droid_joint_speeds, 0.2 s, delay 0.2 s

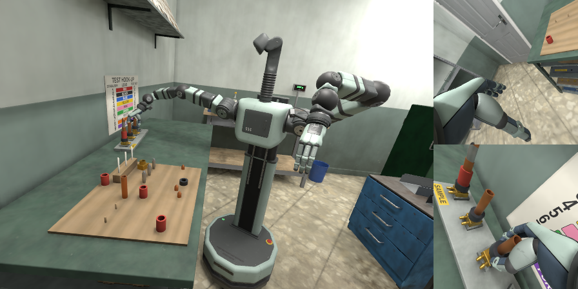R joints 149 71 -77 38 -61 -27 0, 273 -765 78, 6 13 -99, 86 -50 -1, 29, tips 13 15 105, 20 58 105, 5 57 105, -8 36 47. L joints 151 49 50 110 65 -8 -33, 504 265 243, 0 0 -100, -100 0 0, 81, tips 13 10 103, 18 -89 104, 3 -89 105, -11 -90 102. Torso joints 705. Base. Camera 1087 291 455, -83 -44 -34, -50 86 11

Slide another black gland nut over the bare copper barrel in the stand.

[-0.06, 0.03, 0.08, 0.00, 0.04, 0.01, -0.04, 0.83, 0.000, 0.000, 0.000, 0.000, 0.000, 0.000, 0.000, 0.000, 0.000, 0.000, 0.000, 0.000, 0.00, -0.01, 0.00, 0.00, 0.00, 0.00, 0.00, 0.00, 0.000, 0.000, 0.000, 0.000, 0.000, 0.000, 0.000, 0.000, 0.000, 0.000, 0.000, 0.000, 0.000, 0.000, 0.000, 0.00]
